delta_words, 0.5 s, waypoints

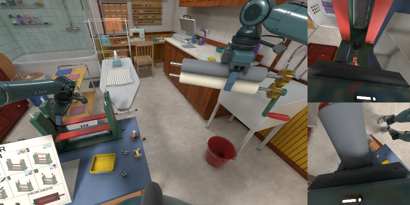R 267 218 386, 0 100 0, -33 0 -94, 48. L -472 445 431, -44 89 -9, 17 -1 -99, 50. Base. Camera 624, 0 62 78, 100 0 0

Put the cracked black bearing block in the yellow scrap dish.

R left 1 up 7 near 2 tipaway 0 close 10 L left 9 down 14 away 1 ccw 6 tipleft 2 B500500500
